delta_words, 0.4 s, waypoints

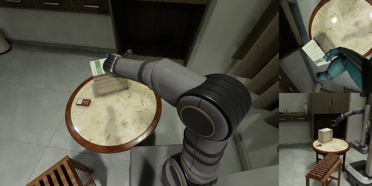R -147 413 498, -44 7 90, 3 100 -6, 50, tips 13 8 105, 20 71 105, 5 70 105. Base. Camera 1230, 0 80 60, 100 0 0

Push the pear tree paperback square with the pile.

done
